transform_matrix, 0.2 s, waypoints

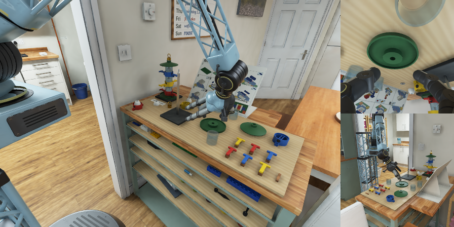R 603 -497 92, 50 22 -84, -40 92 0, 62, tips 0 -44 176, 30 122 159, 0 41 178, -30 122 159. Camera -103 -609 471, 79 38 -48, 44 -90 1
matrix: -0.769 -0.401 0.497 0.603 -0.338 0.916 0.217 -0.497 -0.543 -0.001 -0.840 0.092; gripper: 0.062; thumb: 0.000 -0.044 0.176; index: 0.030 0.122 0.159; middle: 0.000 0.041 0.178; ring: -0.030 0.122 0.159

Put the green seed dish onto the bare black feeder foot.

matrix: -0.767 -0.385 0.512 0.608 -0.325 0.923 0.208 -0.511 -0.553 -0.007 -0.833 0.090; index: 0.030 0.125 0.156; middle: 0.000 0.042 0.178; ring: -0.030 0.125 0.156
